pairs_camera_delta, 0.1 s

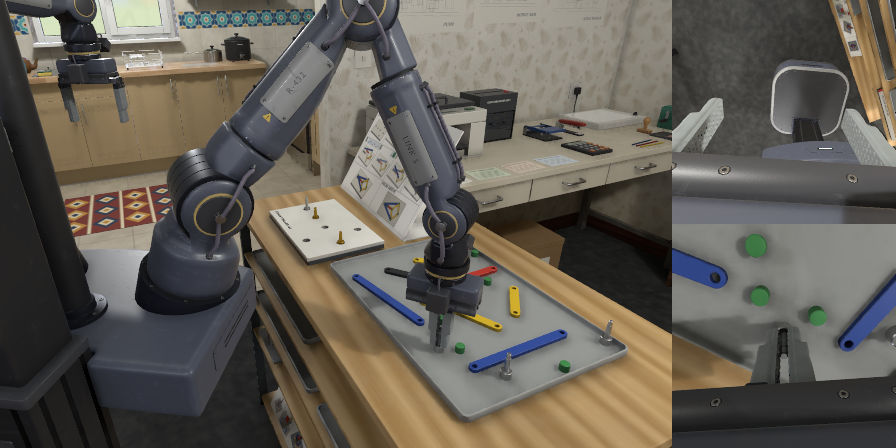R 174 189 771, 2 91 42, 88 18 -44, 7. L -529 -240 1028, 2 91 42, 99 4 -14, 110. Base. Camera 536, -2 -91 -42

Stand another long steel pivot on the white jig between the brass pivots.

R: position x=+0 y=-3 z=-2 grip=-6 | L: position x=+0 y=+0 z=+0 rotation rx=+0.0 ry=+0.0 rz=-0.1 | base forward=+0 left=+0 turn_left=+0.0
